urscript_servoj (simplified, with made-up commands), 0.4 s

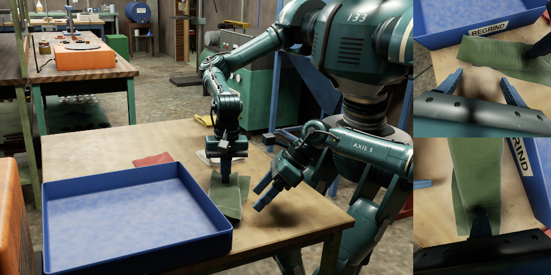R joints 61 20 -85 92 63 -86 4, 421 -40 29, 0 0 -100, 93 -38 0, 0. L joints 31 45 -66 123 20 -66 38, 410 107 45, 53 -26 -81, -55 -83 -9, 84. Torso joints 434. Base. Camera 891 757 518, -43 -83 -37, -89 45 2
right: servoj([1.0651, 0.3517, -1.4783, 1.6096, 1.0974, -1.5073, 0.0687])
right: rq_move(255)
left: servoj([0.5397, 0.7876, -1.1545, 2.1511, 0.3525, -1.1506, 0.6587])
left: rq_move(60)
set_torso([0.434])
set_base([0.000, 0.000, 0.0000])

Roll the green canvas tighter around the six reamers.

right: servoj([1.0616, 0.3499, -1.4834, 1.6010, 1.0913, -1.5041, 0.0668])
right: rq_move(245)
left: servoj([0.3884, 0.7789, -1.1046, 2.1809, 0.1351, -1.1100, 0.8869])
set_base([0.000, 0.000, 0.0001])
